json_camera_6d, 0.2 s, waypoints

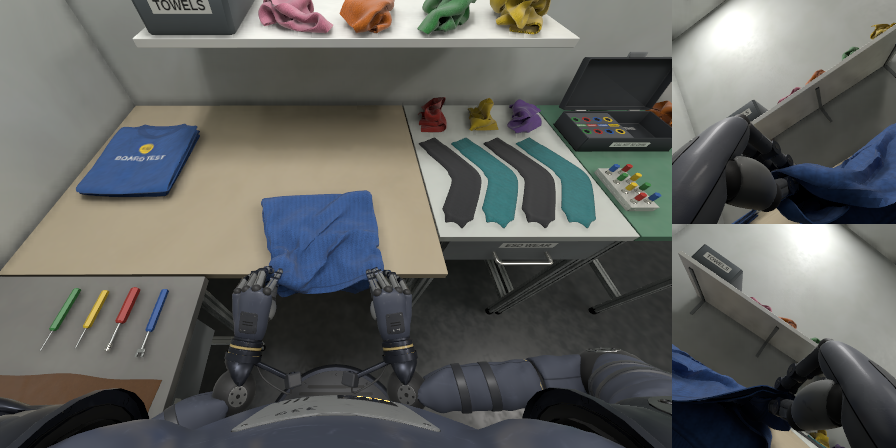R 83 119 585, -14 -51 85, -6 -85 -52, 0, tips 16 39 125, 22 53 126, 9 52 127, -13 47 121, -28 49 109. L -133 114 575, 14 -50 85, -6 85 52, 0, tips 15 -37 125, 22 -52 126, 1 -50 126, -12 -47 122, -27 -49 109. Base. Head 0 54. Camera 597, 0 -58 -81
{"right": {"position": [0.083, 0.119, 0.585], "rotation": [-0.989, 0.119, -0.086, -0.058, -0.854, -0.516], "gripper": 0.000, "thumb": [0.016, 0.039, 0.125], "index": [0.022, 0.053, 0.126], "middle": [0.009, 0.052, 0.127], "ring": [-0.013, 0.047, 0.121], "little": [-0.028, 0.049, 0.109]}, "left": {"position": [-0.133, 0.114, 0.575], "rotation": [0.988, 0.122, -0.090, -0.058, 0.855, 0.516], "gripper": 0.000, "thumb": [0.015, -0.037, 0.125], "index": [0.022, -0.052, 0.126], "middle": [0.001, -0.050, 0.126], "ring": [-0.012, -0.047, 0.122], "little": [-0.027, -0.049, 0.109]}, "base": [0.000, 0.000, 0.000], "head": [-0.001, 0.950]}

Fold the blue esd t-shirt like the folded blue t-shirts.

{"right": {"position": [0.083, 0.099, 0.575], "rotation": [-0.989, 0.118, -0.088, -0.051, -0.834, -0.550], "gripper": 0.000, "thumb": [0.020, 0.077, 0.106], "index": [0.019, 0.032, 0.116], "middle": [0.005, 0.037, 0.120], "ring": [-0.013, 0.047, 0.122], "little": [-0.028, 0.049, 0.109]}, "left": {"position": [-0.133, 0.101, 0.565], "rotation": [0.987, 0.130, -0.092, -0.070, 0.872, 0.485], "gripper": 0.000, "thumb": [0.020, -0.074, 0.105], "index": [0.019, -0.029, 0.115], "middle": [0.005, -0.039, 0.120], "ring": [-0.012, -0.047, 0.121], "little": [-0.028, -0.050, 0.109]}, "base": [-0.001, 0.000, 0.000], "head": [0.004, 0.948]}
